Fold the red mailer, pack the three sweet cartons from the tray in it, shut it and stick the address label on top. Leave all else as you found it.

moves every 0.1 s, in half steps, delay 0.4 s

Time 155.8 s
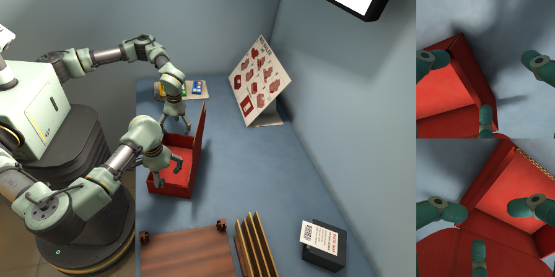C547 R477683378515598510506489599055t500469634i531517638m462513641e432632313 L481695446500600498501502600086t500551647i544474647m456475646e444638507

Rt500499500 Lm500500501
Rm500501500 Li499501503
Rt500499500
Lm500500502
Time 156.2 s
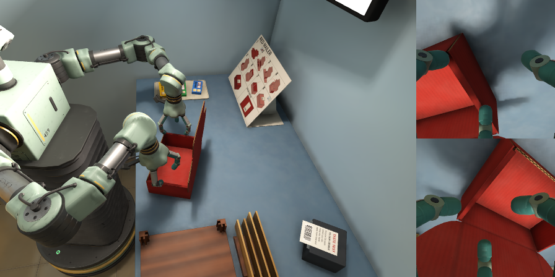C547 R476680378517598510506489599061t500462640i534519640m466518641e431630312 L481696446500600496501504600087t500551647i545474645m456474646e444640508

Li499501503
hold
R501498502 Li498501504
Lm499501502
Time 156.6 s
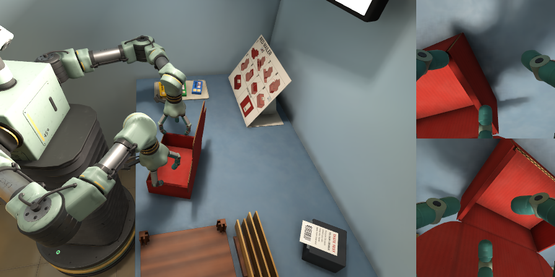C547 R477681378517598510506489599061t500462641i534519640m466519641e431630312 L481696446500600495501505600087t500551647i545474645m456474646e444640508

hold
R501498502
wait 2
L498512504
L498488504
R501498502 L498460501
L498432497
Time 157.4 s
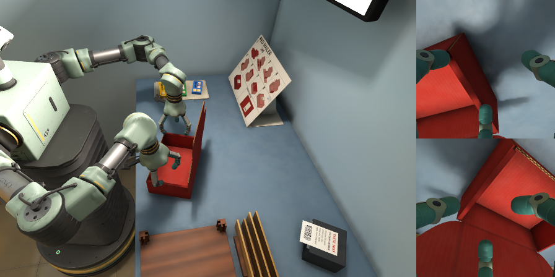C547 R477681378517598510506489599061t500461641i534519640m466519641e431630312 L481696446500600495501505600086t500551647i545474647m456475647e444640508

L494404494i499501499m500500499
L492398491i500500498
L494424494i501500498
hold
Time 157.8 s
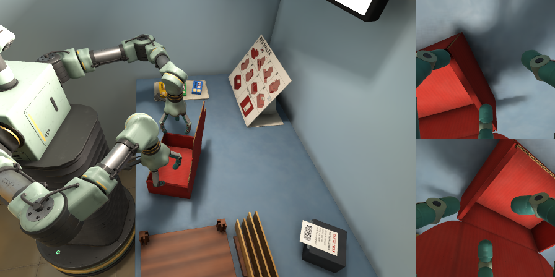C547 R478681378517598510506489599061t500461641i534519640m466519641e431630312 L481693446499600497501503600086t500551647i544474649m455475648e444639508

hold
L498498501
hold
hold
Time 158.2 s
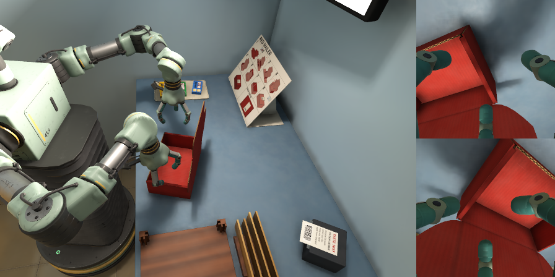C547 R477680378517598510506489599061t500461641i534519640m466519641e431630312 L480678445500600498501502600086t500551647i544475647m455475647e443627505

hold
hold
hold
hold
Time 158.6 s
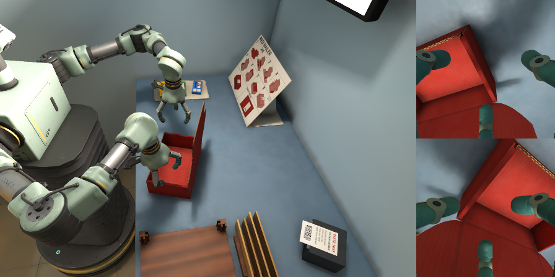C547 R477681378517598510506489599061t500461641i534519640m466519641e431630312 L481678445500600499501501600086t500551647i544475647m455475647e443627505

R494508490496504509500t500491506i507505506m493504506 L505508497498498485500
R490516480492508517500t500490506i509505506m492505506 L511518495495496468500
R488524472488510523500 L516526492493494458500
R486528473488510526500 L518528491491492454500
R489532478491508520500 L520528490491492454500
R492538486494506513500 L520528490490492452500
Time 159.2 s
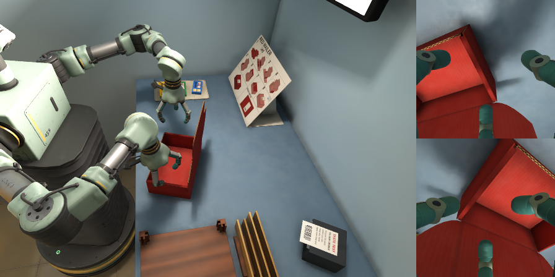C547 R477681378516598510506489599065t500459642i535520642m464520642e431630312 L481678445502600498500502600086t500551647i544475647m455475647e443627506

R496542493 L519528489490494452500
R496540498 L517530490491494454500
R497528499 L515538491493496462500
L512548493494496471500
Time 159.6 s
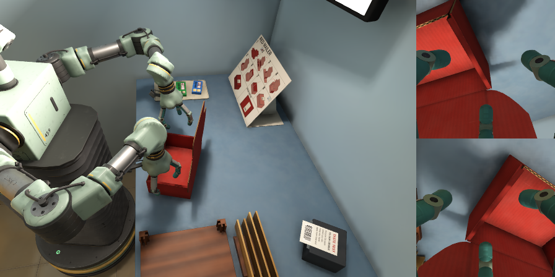C547 R475686373503600503513497599081t500451647i542524646m458524647e432630314 L485683443527596494497507600086t500551647i544475647m455475647e442634511

L507564496497498483500
L502570499
L497554499
hold
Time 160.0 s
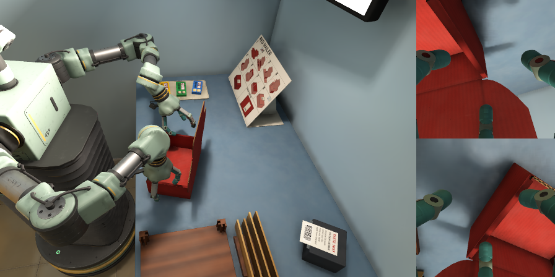C547 R474693372500600502514498599081t500451647i542524646m458524647e433634314 L490689441554584490496514599086t500551647i544475647m455475647e441644515

hold
hold
hold
hold
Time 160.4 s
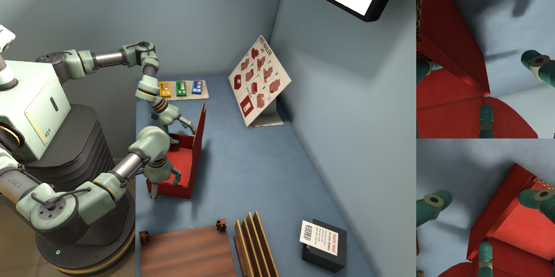C547 R475693372500600502514498599081t500451647i542524646m458524647e433634314 L491699441558581490496515599086t500551647i544475647m455475647e440651515

hold
R496498500
L500496500
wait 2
R497498499 L498498501
hold
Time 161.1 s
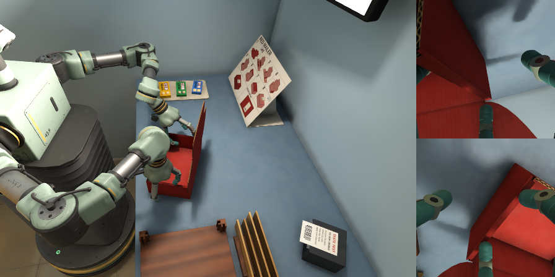C547 R474693372500600502514498599081t500451647i542524646m458524647e433634314 L490700441558581490497515599086t500551647i544475647m455475647e440651515

hold
R498504501 L498504504505506501500
R497514502 L500510507509512506500
R497524499 L499516510512514516500
R497526499 L499516510510512524500
R496524498 L496516509509508527500
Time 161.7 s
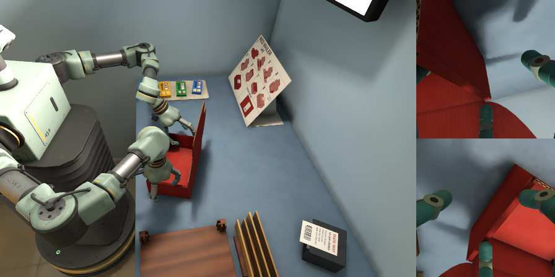C547 R474694372500600502514498599081t500451647i542524646m458524647e433634314 L491700441558581490497515599086t500551647i544475647m455475647e440651515

Ri500501501 L495524510508506528500m503500500
L496530512508504528500m506501500
L497534511508504528500m509503501e508498486
Ri501500502 L498534508507502524500i501503499m513504502e508498486
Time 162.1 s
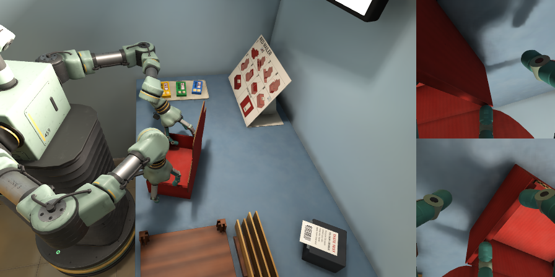C547 R474695372501600503514497599081t500451647i542524646m458524646e432636313 L490702442550586491503509600088t500551647i544474647m452474646e441650515

L500534507507500519500m516506503
Li501505499m519508503
Ri502500503m502500501 Li501506499m522509503
Li501507500m524510503
